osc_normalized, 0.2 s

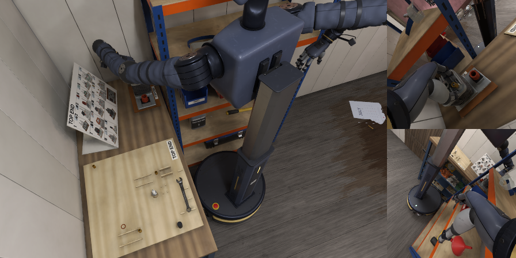R 17 -466 242, 0 0 -100, 13 99 0, 96, tips 15 -12 123, 21 106 124, 4 106 125, -13 107 122, -28 104 102. L 585 286 187, 0 0 -100, 50 87 0, 30, tips 15 -24 125, 23 -70 125, 6 -69 125, -10 -40 64, -21 -39 59. Base. Camera -428 561 1135, 46 -30 -83, -59 -81 -4

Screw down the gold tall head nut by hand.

[0.000, 0.000, 0.000, 0.000, 0.000, 0.000, -1.00, 0.000, 0.000, 0.000, 0.000, 0.000, 0.000, 0.000, 0.000, 0.000, 0.000, 0.000, 0.000, 0.000, 0.000, 0.000, 0.000, 0.000, 0.000, 0.000, 0.000, 0.000, 0.38, 0.000, 0.000, 0.000, 0.000, 0.000, 0.000, 0.000, 0.000, 0.000, 0.000, 0.001, 0.011, 0.000, 0.000, 0.000, 0.000, 0.000, 0.000]
